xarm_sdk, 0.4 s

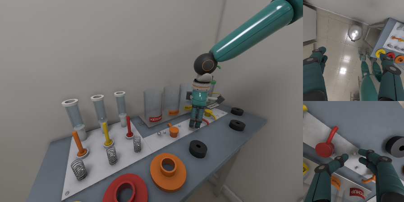R 303 -452 34, -1 0 -100, -44 90 0, 24, tips 0 -21 146, 12 19 147, -12 20 147. L 490 290 369, 0 0 -100, 0 -100 0, 126, tips 0 75 145, 12 -74 147, -12 -74 147. Base. Head -45 24. Camera 173 -65 294, 65 -64 -41, -70 -71 0
right.set_servo_cartesian([303.4, -452.0, 33.6, 179.9, -0.3, -154.2])
right.set_gripper_position(160)
right.move_thumb(0.0, -21.0, 145.6)
right.move_index(11.5, 19.4, 146.5)
right.move_middle(-11.5, 20.3, 146.6)
left.set_servo_cartesian([489.5, 289.9, 369.1, -180.0, 0.0, 0.0])
left.set_gripper_position(850)
left.move_thumb(0.0, 75.1, 145.4)
left.move_index(11.5, -74.1, 146.5)
left.move_middle(-11.5, -74.1, 146.5)
base.move(0.0, 0.0, 0.0)
head.move(-44.6, 23.9)

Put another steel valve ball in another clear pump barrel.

right.set_servo_cartesian([303.3, -452.8, 15.7, 179.9, -0.1, -154.3])
right.set_gripper_position(146)
right.move_thumb(0.0, -20.0, 145.6)
right.move_index(11.5, 18.6, 146.2)
right.move_middle(-11.5, 18.6, 146.6)
left.set_servo_cartesian([489.6, 289.9, 369.2, -179.9, 0.0, 0.0])
base.move(0.0, -0.1, 0.0)
head.move(-44.5, 24.0)
